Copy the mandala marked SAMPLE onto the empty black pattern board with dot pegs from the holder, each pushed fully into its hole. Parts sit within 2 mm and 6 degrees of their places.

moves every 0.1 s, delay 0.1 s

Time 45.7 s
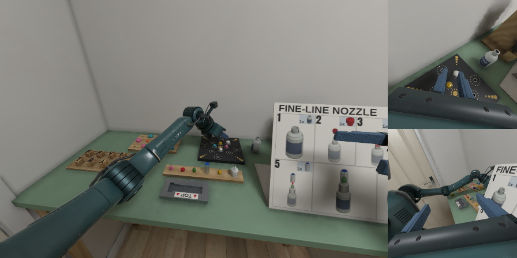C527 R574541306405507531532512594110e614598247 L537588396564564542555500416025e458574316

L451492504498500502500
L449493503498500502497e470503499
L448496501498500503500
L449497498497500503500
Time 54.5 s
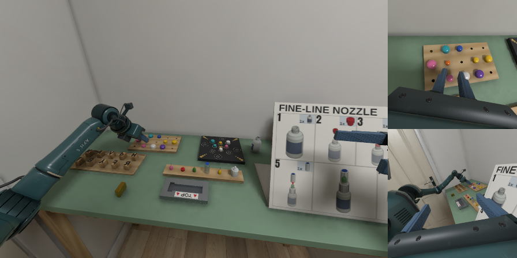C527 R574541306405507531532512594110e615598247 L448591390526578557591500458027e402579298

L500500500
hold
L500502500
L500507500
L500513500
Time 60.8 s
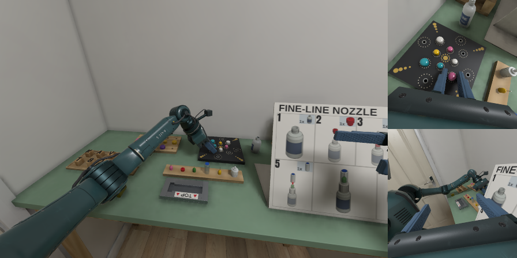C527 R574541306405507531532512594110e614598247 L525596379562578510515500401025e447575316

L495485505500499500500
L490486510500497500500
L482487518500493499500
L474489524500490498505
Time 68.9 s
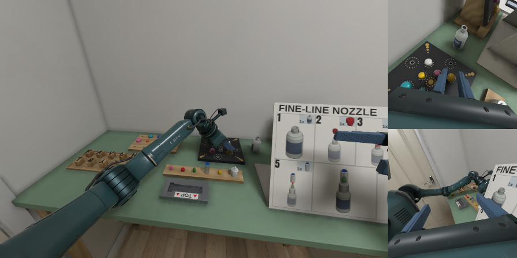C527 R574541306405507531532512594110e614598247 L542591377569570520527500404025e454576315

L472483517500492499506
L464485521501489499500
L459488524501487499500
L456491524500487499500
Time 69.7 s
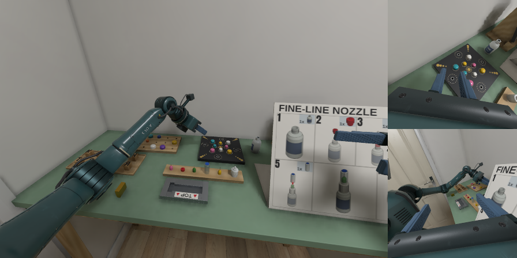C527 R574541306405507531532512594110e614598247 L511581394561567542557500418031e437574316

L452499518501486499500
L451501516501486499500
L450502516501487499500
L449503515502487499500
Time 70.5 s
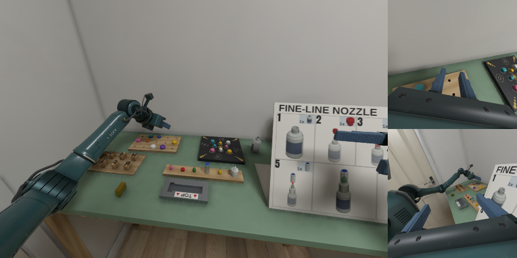C527 R574541306405507531532512594110e614598247 L468583408540563566585500448031e417576309

L463515506501491500500
L474516505501493500500
L484516503501496500500
L493510501
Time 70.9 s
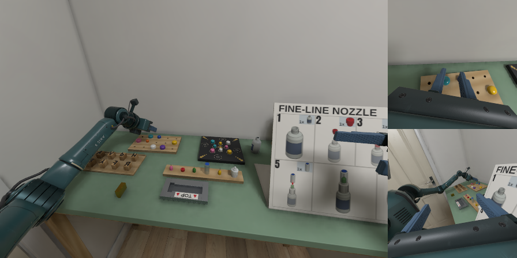C527 R574542306405507531532512594110e614598246 L452589411531562572592500460031e412579304

L498503500500499500500
hold
hold
L501507500
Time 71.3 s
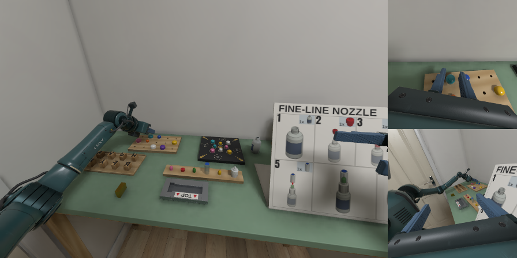C527 R574542306405507531532512594110e614598247 L450591411530562573592500462031e411580303

L501514500
L500514500
L500509500
hold
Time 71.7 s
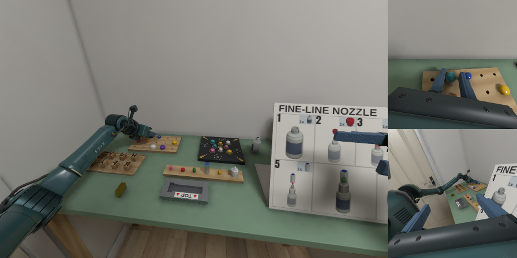C527 R574542306405507531532512594110e614598246 L450596411530562573592500462031e411582303

hold
hold
L500500500500500500469
hold
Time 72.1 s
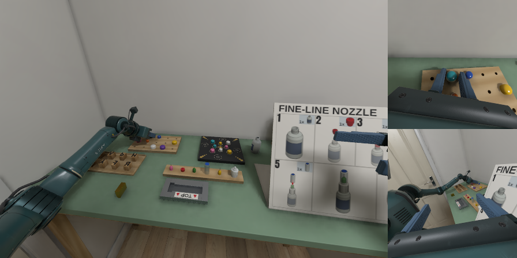C527 R574542306405507531532512594110e614598246 L450597411530562573592500462031e411582302

hold
hold
L500497500
L500492500
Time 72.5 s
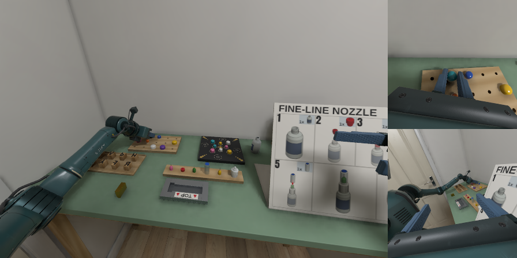C527 R574542306405507531532512594110e614598246 L450597411530562573592500462023e411582302

L502486499500501500500
L504482498
L512479496500503500500
L523479493500506500500
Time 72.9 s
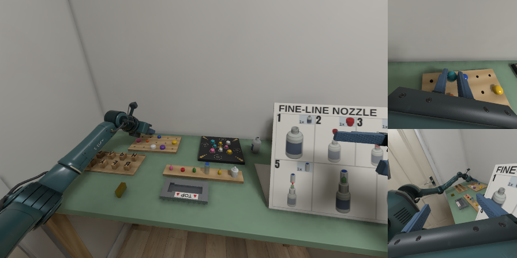C527 R574542306405507531532512594110e614598246 L451590411531562572592500461023e411580303

L536481492500508500500
L546485492500509500500
L552489492500509500500
L554494494500508500500
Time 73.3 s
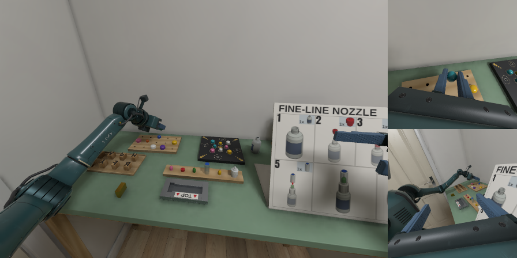C527 R574542306405507531532512594110e614598246 L468583407539562568586500450023e415578307

L554497495500508500500
L553499496500507500500e531500511
L553499497500506500500
L553501498500506500500
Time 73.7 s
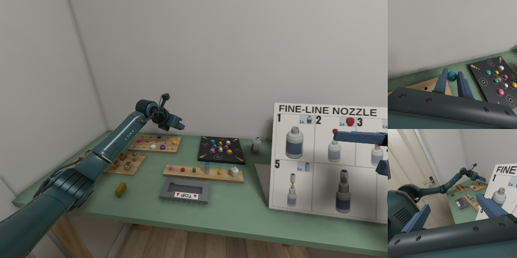C527 R574542306405507531532512594110e614598246 L494581405547562562580500440023e430577313

L553502499500506500500
L553504499500505500500
L553505499500505500500
L552506500500505499500
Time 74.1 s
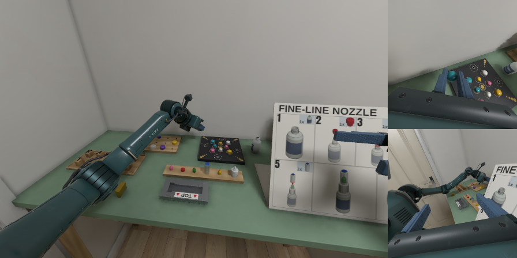C527 R574542306405507531532512594110e614598247 L515583404552562559575500434023e442575316

L548508500501504499500
L544510500501503500500
L535513500500503500500
L523514500
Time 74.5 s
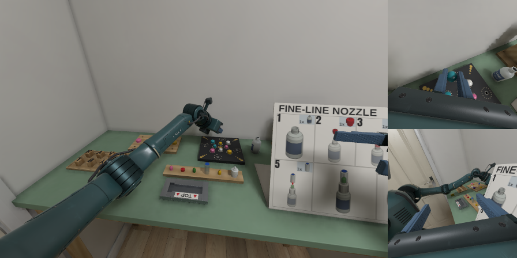C527 R574542306405507531532512594110e614598246 L535586404555562556571500429023e457571317

L512512500
hold
hold
hold
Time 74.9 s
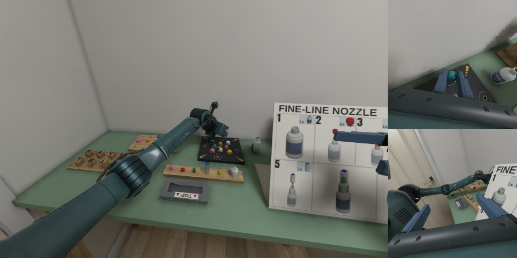C527 R574542306405507531532512594110e614598246 L540590404556562555570500429023e463570316

hold
L500506501
L500510501
L501510500
L500506500
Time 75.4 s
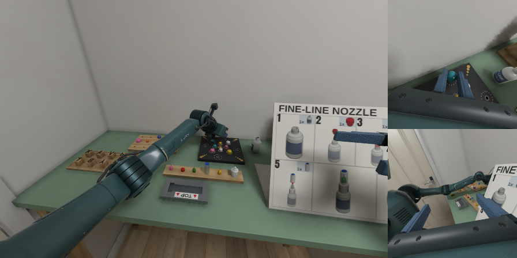C527 R574542306405507531532512594110e614598246 L540592405556562555570500429023e463571316

L500505500
L500504500
hold
L500502500
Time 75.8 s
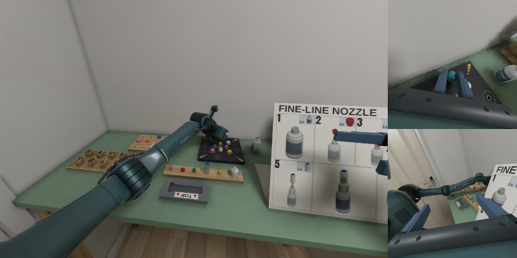C527 R574542306405507531532512594110e614598247 L540594405556562555570500429023e464572316

hold
hold
L500503501
L499505500
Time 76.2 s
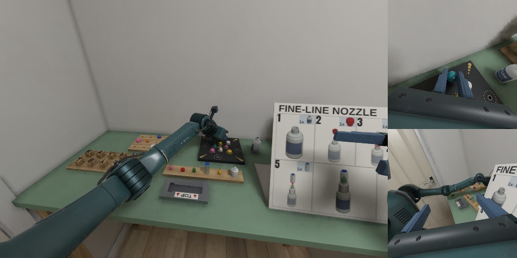C527 R574542306405507531532512594110e614598246 L540595404556562555570500429023e464572316

L499505500
hold
L500503501
L500502501499500501515
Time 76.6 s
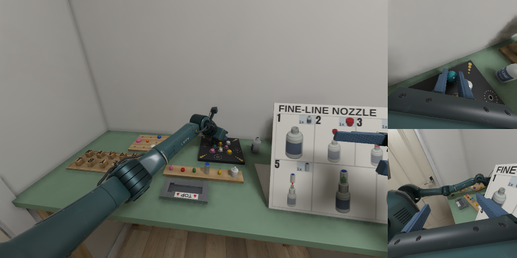C527 R574542306405507531532512594110e614598247 L540596405557561555570500429023e463572316

L500501500500500501508
hold
L500500500500500500500
L500499500
L500493500
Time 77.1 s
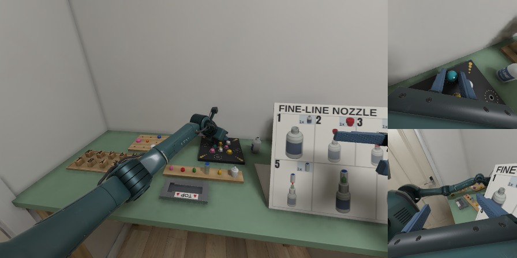C527 R574542306405507531532512594110e614598247 L540596405556562555570500428031e464572316

L499487500
L493484499
L485484499499499500500
L473487498499499501500e479506502
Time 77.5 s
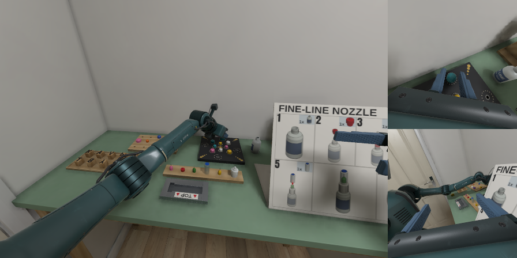C527 R574542306405507531532512594110e614598247 L539591404556562555570500429031e462571316

L462488496499499501500e470510501
L453490495498498501500e463510500
L447490495498497502500
L445493494498497502500
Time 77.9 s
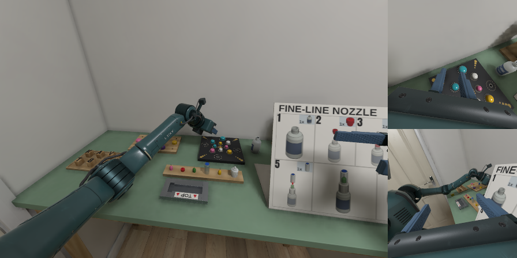C527 R574541306405507531532512594110e614598247 L523586403554564555572500430031e449574317

L444494493498497502500
L444495493497497502500
L443496492497497502500
L444497491497497503500
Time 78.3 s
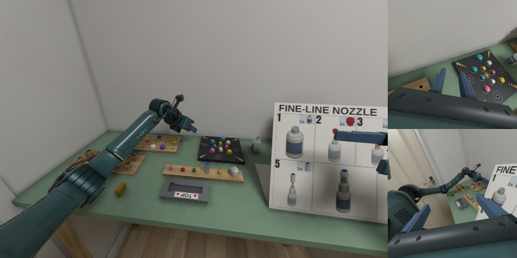C527 R574541306405507531532512594110e614598247 L499583400549567556575500434031e431576314

L444498490496496503500e467501488
L444500488495495503500
L446504486495494504500
L454510484495494504500
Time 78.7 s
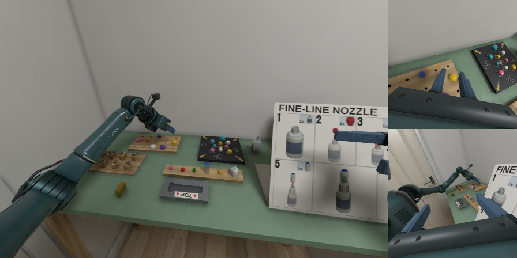C527 R574541306405507531532512594110e614598247 L474582395542572555579500439031e416576308

L465517483494493504500
L480520487495495503500
L493520493497497502500
L499514497
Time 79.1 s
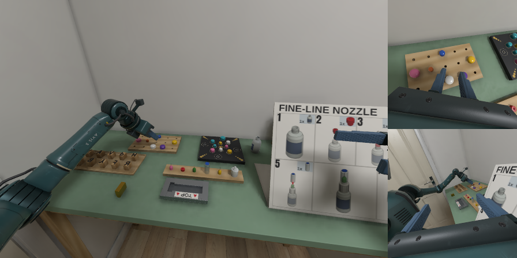C527 R574541306405507531532512594110e615598247 L459588389534578553584500446031e406577302

hold
hold
hold
hold
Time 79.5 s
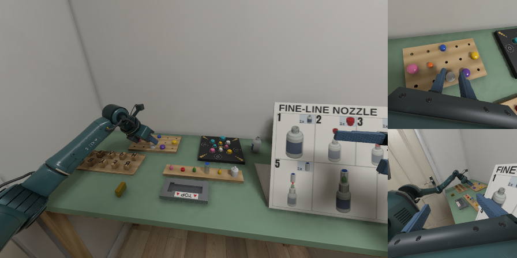C527 R574541306405507531532512594110e614598247 L459591388532579553585500447031e405579300

L500507501
L499513501
L500513501
L500509500
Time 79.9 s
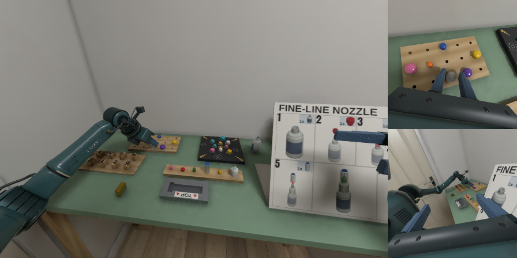C527 R574541306405507531532512594110e615598247 L459595388532579552585500447031e405580300

L500505500
hold
hold
L500500500500500500469
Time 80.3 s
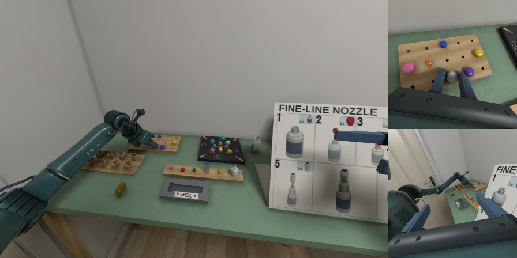C527 R574541306405507531532512594110e614598247 L459597388532579552585500447031e405580299

hold
hold
hold
L500499500
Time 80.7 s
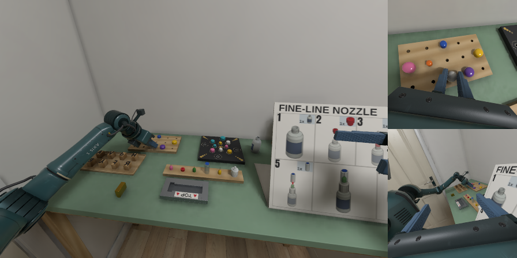C527 R574541306405507531532512594110e614598247 L459597388532579552585500447023e405580299

L500494500
L501489499
L502483498500501500500
L506479497500502500500
